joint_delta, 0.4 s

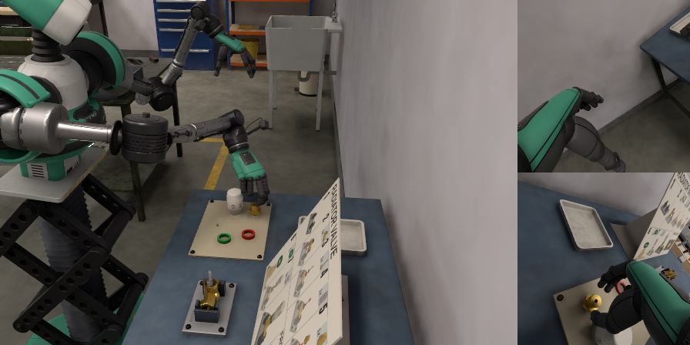R joints 88 -2 -101 68 -124 98 -56, 535 38 62, 0 0 -100, 62 -78 0, 38, tips 15 20 124, 24 73 125, 7 73 126, -10 40 66, -22 39 59. L joints 31 47 25 118 54 -115 5, 420 424 299, 0 0 -100, -100 0 0, 96, tips 15 12 123, 21 -106 124, 4 -106 125, -13 -107 122, -28 -104 102. Torso joints 273. Base. Camera 666 -1027 726, -10 87 -48, 99 11 0

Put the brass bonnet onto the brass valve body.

R453497531481444507488501t500500500i500500500m500500500r500500500l500500500 L502501500500501498501500 T499 B500500500
